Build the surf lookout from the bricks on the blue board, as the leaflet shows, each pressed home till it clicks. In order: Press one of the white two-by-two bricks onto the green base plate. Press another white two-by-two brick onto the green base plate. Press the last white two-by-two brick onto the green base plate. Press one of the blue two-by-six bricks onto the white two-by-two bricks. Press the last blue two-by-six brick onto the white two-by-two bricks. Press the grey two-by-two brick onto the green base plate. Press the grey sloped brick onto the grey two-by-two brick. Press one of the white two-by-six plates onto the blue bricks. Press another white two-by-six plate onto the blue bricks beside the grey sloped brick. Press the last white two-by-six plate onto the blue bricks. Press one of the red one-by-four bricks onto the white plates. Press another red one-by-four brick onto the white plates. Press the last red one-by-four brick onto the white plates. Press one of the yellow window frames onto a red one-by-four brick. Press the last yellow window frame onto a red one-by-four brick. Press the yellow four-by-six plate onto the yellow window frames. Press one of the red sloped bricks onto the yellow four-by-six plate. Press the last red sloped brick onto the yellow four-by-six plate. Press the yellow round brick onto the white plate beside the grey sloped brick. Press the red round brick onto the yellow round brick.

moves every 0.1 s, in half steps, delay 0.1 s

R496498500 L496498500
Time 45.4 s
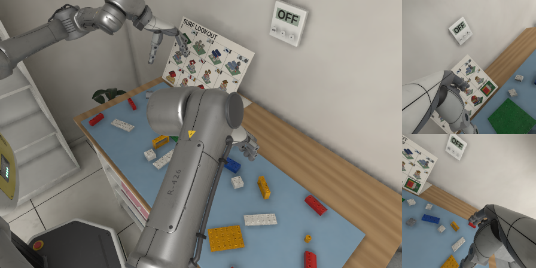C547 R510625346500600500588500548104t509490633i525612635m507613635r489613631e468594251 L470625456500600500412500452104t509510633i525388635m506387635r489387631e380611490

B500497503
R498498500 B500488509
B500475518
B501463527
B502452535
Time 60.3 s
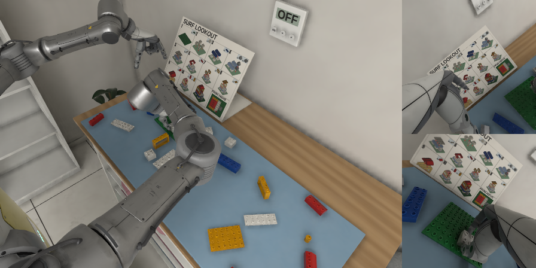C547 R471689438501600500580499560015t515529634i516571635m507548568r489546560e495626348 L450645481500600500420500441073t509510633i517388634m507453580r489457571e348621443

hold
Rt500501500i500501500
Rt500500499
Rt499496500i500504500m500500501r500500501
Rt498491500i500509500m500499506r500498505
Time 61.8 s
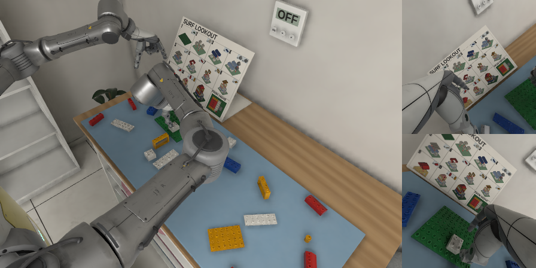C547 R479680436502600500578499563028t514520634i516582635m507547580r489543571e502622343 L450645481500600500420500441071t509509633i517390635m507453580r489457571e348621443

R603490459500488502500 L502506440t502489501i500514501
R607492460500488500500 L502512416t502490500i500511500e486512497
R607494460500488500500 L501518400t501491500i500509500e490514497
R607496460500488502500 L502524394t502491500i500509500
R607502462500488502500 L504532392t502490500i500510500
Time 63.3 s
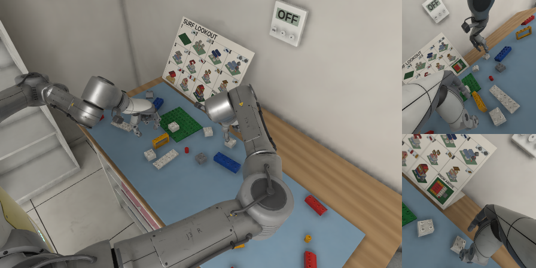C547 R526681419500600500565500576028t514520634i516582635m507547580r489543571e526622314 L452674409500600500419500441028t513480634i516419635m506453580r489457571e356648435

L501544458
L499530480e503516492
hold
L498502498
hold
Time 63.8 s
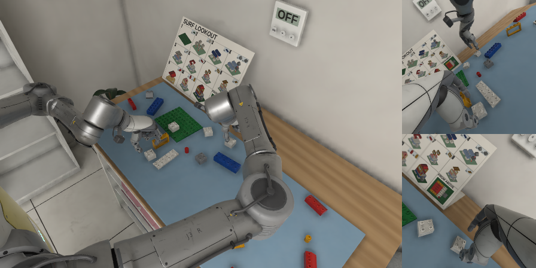C547 R526681419500600500565500576028t514520634i516582635m507547580r489543571e526622314 L452681404500600500419500441028t514480634i516418635m506453580r489457571e357653433

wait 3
R498498498
L498498500
hold
R498498498
hold
L500502498
L500518498
L500536498t501498500i500501500
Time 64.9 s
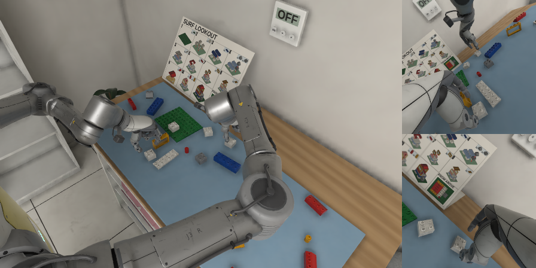C547 R526681419500600500565500576028t514520634i516582635m507547580r489543571e526622314 L452681404500600500419500441028t514480634i516418635m506453580r489457571e357654433

L500544498502500498500t501495500i500504500
L500538498t501495500i500508500
L500522498t501495500i500504500
L500506498t501496500i500504500
L498500498500500500500t501496500i500504500
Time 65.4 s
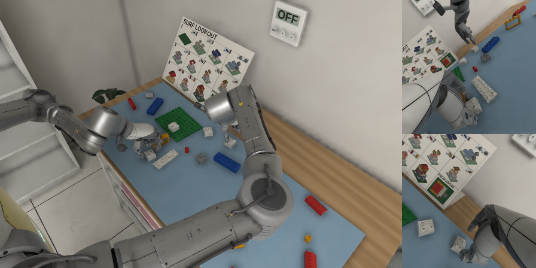C547 R526681419500600500565500576028t514520634i516582635m507547580r489543571e526622314 L453690404500600500419501441020t514474634i517424635m506453580r489457571e355658431

L498498498t500495499i500506499m501500499r500500499
Lt500499500i499500500m501500500r500499500
L500494498t500495499i500505499
L500476500t501483496i502516496m500499498r500500498
L500454506t502472491i504527491m500500496r500500497
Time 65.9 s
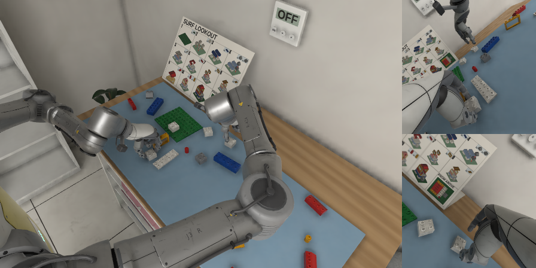C547 R526681419500600500565500576028t514520634i516582635m507547580r489543571e526622314 L452690404500600500419500441015t515471634i516427635m507454580r489456571e355657431

L503436518t503470489i505529489r500500497
L506434534500498500500t503470489i505530489m500500497r500500497e506448525
L512448561t503471489m500500497r500500497
L516470583500496500500t503471489m500500497r500500497
L517496599500496500500t503471489i497529488m500500497r500499497
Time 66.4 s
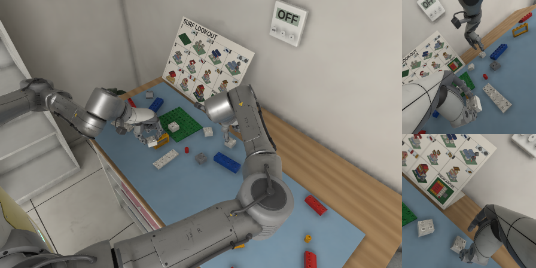C547 R526681419500600500565500576028t514520634i516582635m507547580r489543571e526622314 L454676414500600500420500440012t515469634i525429636m507453574r489456566e355647436

L518510608500496500500t504471489m500500497r500499497
L518522612500494500500t504471489m500500497r500499497
L518526608502494498500
L517528595502496498500t505471489m500499498r500499498
L512526577502496498500
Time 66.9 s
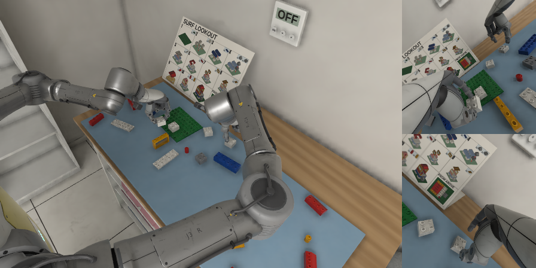C547 R526681419500600500565500576028t514520634i516582635m507547580r489543571e526622314 L460680442499600499422499437012t515469634i524428636m507453570r489455562e352644437

L508526549
L505528520t506471489i497530487m500499499r500499499
L500518504
Lt507471489
L498500498t508471489i493530487
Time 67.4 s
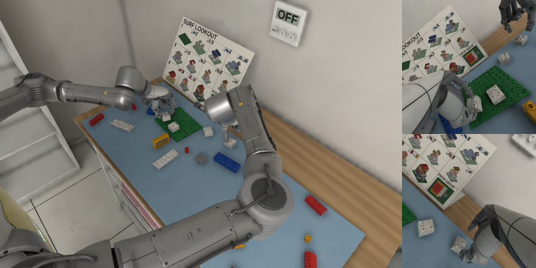C547 R526681419500600500565500576028t514520634i516582635m507547580r489543571e526622314 L461686451500600500423500436012t515469634i529430635m507451568r489453560e352646436

R498498498 Lt509470488i493531486
Lt510470488
Lt510470488i497530487
L500488496t511469488i504528489e504490504
L498470496t511469488i505527490
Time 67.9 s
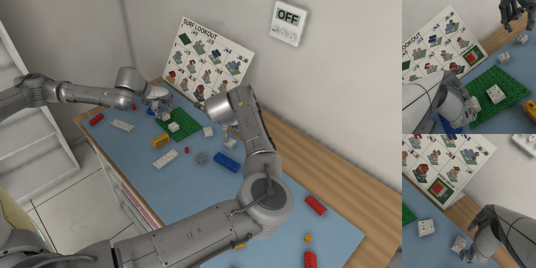C547 R526681419500600500565500576028t514520634i516582635m507547580r489543571e526622314 L461686451500600500423500436013t515470634i516429635m507451568r489453560e352646437

L491462489t511469488
L480468474t510470488i501529488
L465482453t511470489
L451492434t511470488i504528489
L440500421t511470489i505528490
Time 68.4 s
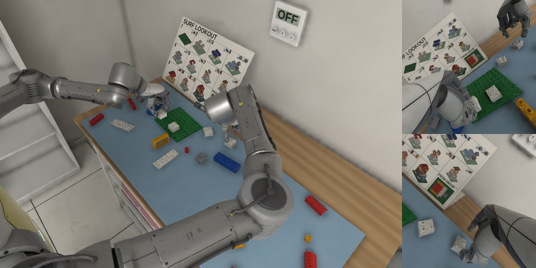C547 R526681419500600500565500576028t514520634i516582635m507547580r489543571e526622314 L456680444501600500423501436013t515469634i516428635m507451568r489453560e347644437

L432504413t511470489e453512491
L430506409t511470489e453510491
L428508409t510470489
L436508417t510470489
L445508428t510471489e476538478
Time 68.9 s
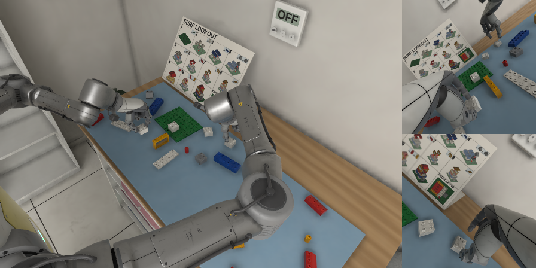C547 R526681419500600500565500576028t514520634i516582635m507547580r489543571e526622314 L439681423501600501423501436013t515469634i516428635m507451568r489453560e334648434

L462512447t510471489i505529489e486562469
L478520470t510471489e492556471
L491518487t510471489
L498510494t510471489i501530488
Lt510471489i501531487
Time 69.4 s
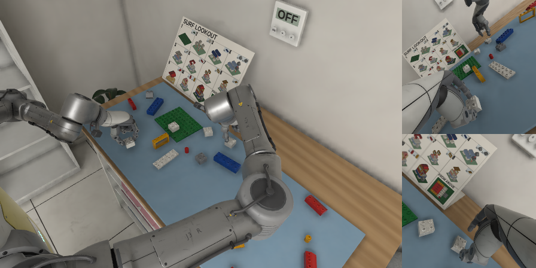C547 R526681419500600500565500576028t514520634i516582635m507547580r489543571e526622314 L432685414501600500423501436013t515469634i520428636m507451568r489453560e331657429

Lt510471489i503530488
Lt510471489i505529489
L500500498t510471489
L500506498t510471489
L498510498t510471489
L498510498t510471489
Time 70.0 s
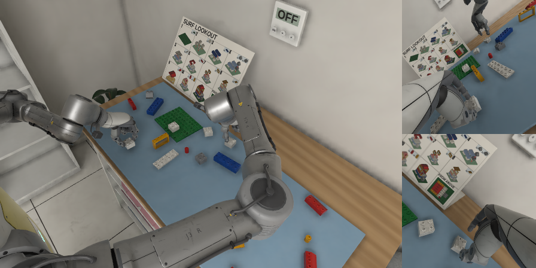C547 R526681419500600500565500576028t514520634i516582635m507547580r489543571e526622314 L432686414500600500423500436013t515469634i516428635m507451568r489453560e331658428

L500510500t510471489
L500510498t509471489
L500510498t509471489
L500510498t509471489
L500510498t509471489
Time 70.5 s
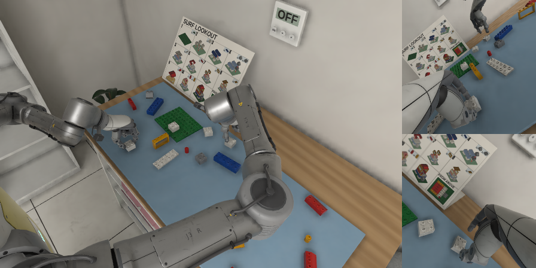C547 R526681419500600500565500576028t514520634i516582635m507547580r489543571e526622314 L432689414500600500423500436013t515469634i516428635m507451568r489453560e331659427

L498510498t509471489
L498510498t509471489
L498514498t509471489
L500498498t509471489
Lt509471489
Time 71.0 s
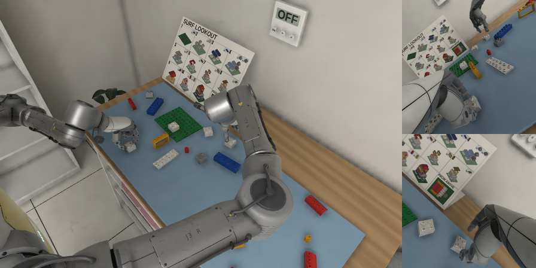C547 R526681419500600500565500576028t514520634i516582635m507547580r489543571e526622314 L432690414501600501423501436013t515469634i516428635m507451568r489453560e330660427

Lt508471489
Lt508471489
Lt508471489
Lt508471489
Lt505481494i503520494
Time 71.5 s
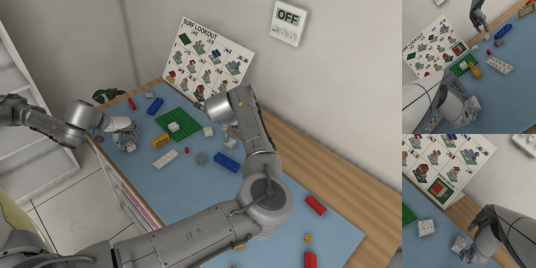C547 R526681419500600500565500576028t514520634i516582635m507547580r489543571e526622314 L432690414500600500423500436014t515470634i516427635m507451568r489453560e330660427

Lt501495499i500505499
Lt500501500i500499500
hold
Li500499500
Lt500501500
Lt499503500i500497500
Lt499508500i501494500m500501504r500502504
Lm500501506r500503507
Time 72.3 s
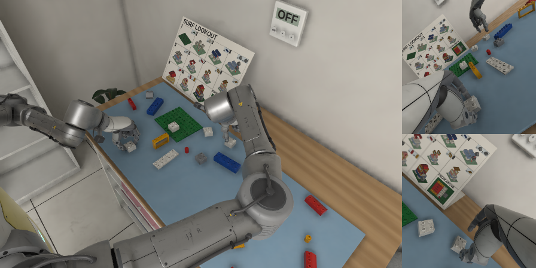C547 R526681419500600500565500576028t514520634i516582635m507547580r489543571e526622314 L432690414500600500423500436021t515474634i516422635m507452569r489454561e330660427

Lt499504500i500498500m500500506r500502508
Lt500502500i500499500m499500507r500501506
Lm499501506r500500504
L502494500t500501500r500500503
L509480509m500500502
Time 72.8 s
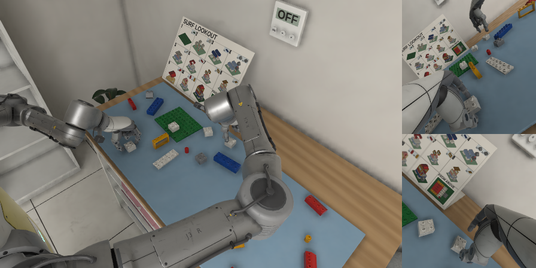C547 R526681419500600500565500576028t514520634i516582635m507547580r489543571e526622314 L432690414500600500423500436027t514479634i516419635m506453579r489456570e331660427

L520464524
L533446543
L542434559
L543424569
L541420575
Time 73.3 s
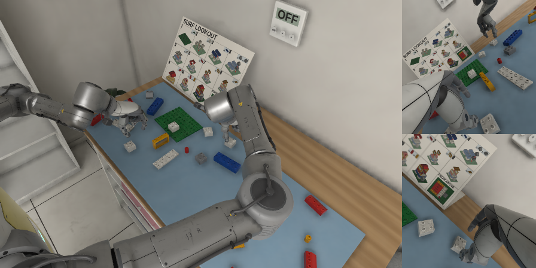C547 R526681419500600500565500576028t514520634i516582635m507547580r489543571e526622314 L440677426500600500423500436027t514479634i516419635m506453580r489456571e338651433

L532420579
L524422584
L514424589
L505430593
L493436596e495446514
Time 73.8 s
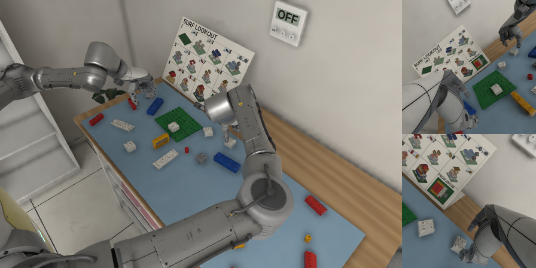C547 R526681419500600500565500576028t514520634i516582635m507547580r489543571e526622314 L446658449500600500423499436027t514479634i516419635m506453580r489456571e342636439

L483442597
L473448594
L470458584
L473470562
L479480541
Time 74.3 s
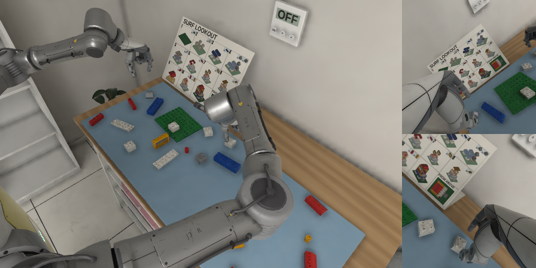C547 R526681419500600500565500576028t514520634i516582635m507547580r489543571e526622314 L441646472500600499423500436027t514479634i516419635m506453580r489456571e338626441

hold
L496496502
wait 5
L500498496
hold
L500496496
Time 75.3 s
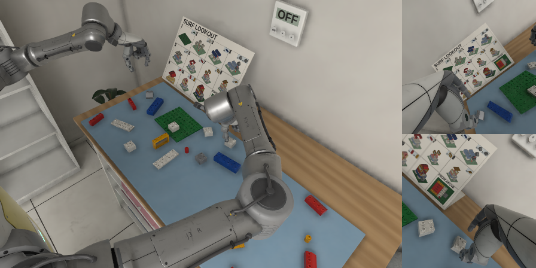C547 R526681419500600500565500576028t514520634i516582635m507547580r489543571e526622314 L439645474500600500423500436027t514479634i516419635m506453580r489456571e337625441

L500496496
hold
R488490497 L499494508
R470480496500502500500 L500490526
R444474494500504500500 L499488542
R420474492500506500500 L498490552
R402476493500506500500 L498494558
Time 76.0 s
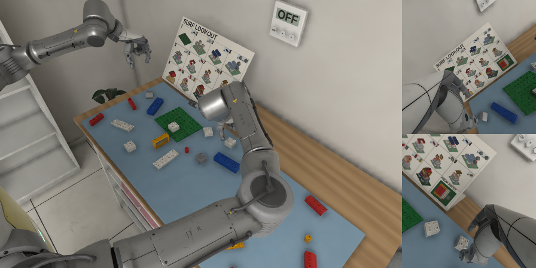C547 R518677419500600500566500575028t514520634i516582635m507547580r489543571e525619316 L439644480500600500423500436027t514479634i516419635m506453580r489456571e340624441

R394478492500506500500 L500500560
R390480492498506500500 L500506550
R390484492498506500500 L499506538
R390488492498506500500e462502553 L499504520
R390490492498506500500e456508557 L500500506
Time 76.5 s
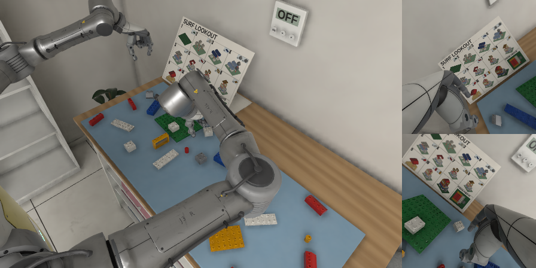C547 R491673417501600500570499571028t514520634i516582635m507547580r489543571e519617326 L439645494500600499423500436027t514479634i516419635m506453580r489456571e344623442

R390494492500506502500
R390498492500506502500
R390504490500506500500
R390508490498506500500
R390512492498506500500e434496559
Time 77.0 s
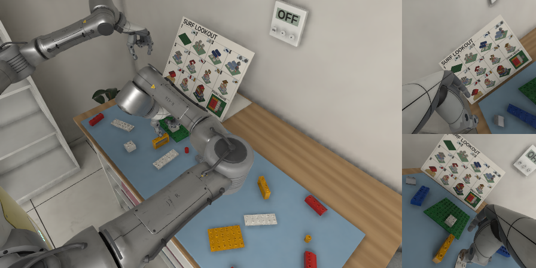C547 R462673416501600500574499567028t514520634i516582635m507547580r489543571e506618340 L439645494500600500423500436027t514479634i516419635m506453580r489456571e344623442

R392516492500506500500e430480559
R398520491500506500500e426466557
R408524491500506500500e426464551
R430524493e437484538
R454524495500502500500e462504521
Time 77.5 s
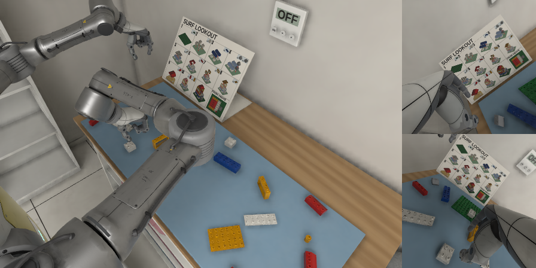C547 R437678414501600500578499562028t514520634i516582635m507547580r489543571e488612354 L439645494500600500423500436027t514479634i516419635m506453580r489456571e344623442

R478516496500502502500
hold
hold
R498498496
hold
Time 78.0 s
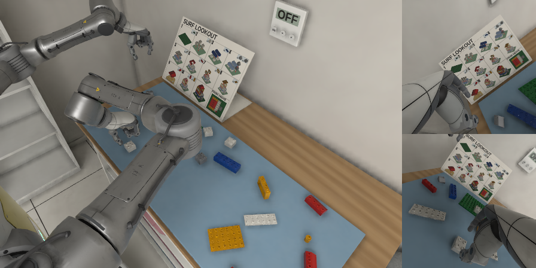C547 R432681414500600500579500562028t514520634i516582635m507547580r489543571e485613355 L439645494500600500423500436027t514479634i516419635m506453580r489456571e344623442

R500512496
R502530496t500501500i500499500
R502540496t501504500i500496500
R500538498t501505500i500495500
R500524498t501505500i500495500
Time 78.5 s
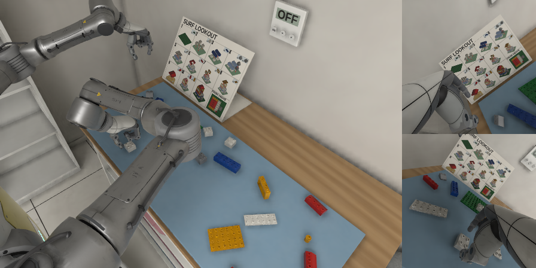C547 R432688414500600500579500562025t514522634i516579635m507547580r489543571e484617355 L439645494500600500423500436027t514479634i516419635m506453580r489456571e344623442

Rt501504500i500495500
R500500496t501504500i500495500
R500498496t500504499i500495499
Rt501513497i501487497m500500498r500501498
Rt502524493i503477493m500500496r500500497
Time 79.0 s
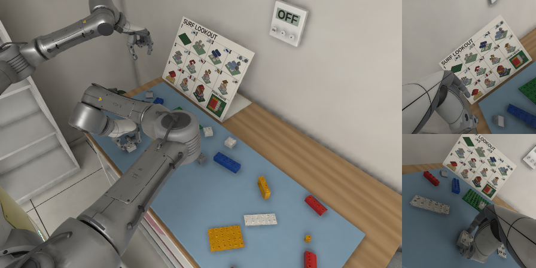C547 R432690414500600500579500562016t515528634i516573635m507547580r489543571e484618355 L439645494500600500423500436027t514479634i516419635m506453580r489456571e344623442

Rt503530490i505471489r500500497
Rt503529489m500500497r500500497
R500484498t503530489i504471488m500500497r500500497
R502468500t503529489m500500497r500500497
R511464513t503529490m500500497r500501497
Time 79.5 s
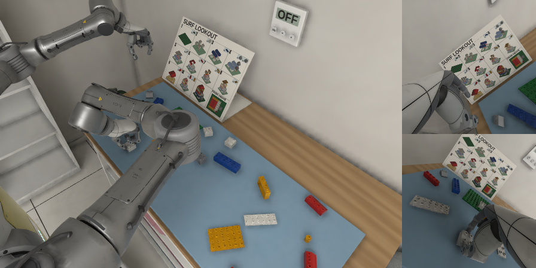C547 R432688414500600500579500562013t515530634i517571635m507547574r489544566e485616355 L439645494500600500423500436027t514479634i516419635m506453580r489456571e344623442

R526472530t503530490m500500497r500501497
R544480551t503530489m500500497r500501497e510496495
R559486570t503530489i505471489m500500497r500501497e506502496
R566488581500502500500t503530489m500501497
R570490585t503530489r500501499
